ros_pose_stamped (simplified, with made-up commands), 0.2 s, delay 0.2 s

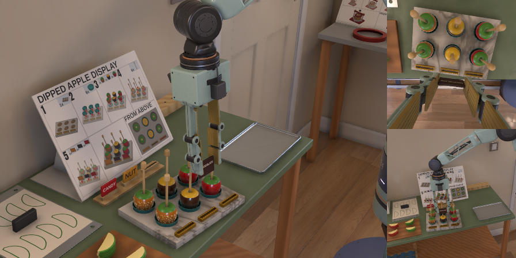R 714 472 175, -10 6 -99, -60 -80 1, 55. Base. Camera 687 1727 918, 4 -88 -47, -100 -6 3
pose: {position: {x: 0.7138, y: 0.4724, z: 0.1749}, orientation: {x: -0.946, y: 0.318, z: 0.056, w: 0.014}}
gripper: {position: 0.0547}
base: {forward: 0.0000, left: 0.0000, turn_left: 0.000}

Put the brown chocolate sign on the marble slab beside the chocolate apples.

pose: {position: {x: 0.7053, y: 0.4853, z: 0.0912}, orientation: {x: -0.945, y: 0.319, z: 0.066, w: 0.023}}
gripper: {position: 0.0399}
base: {forward: -0.0002, left: 0.0000, turn_left: 0.000}
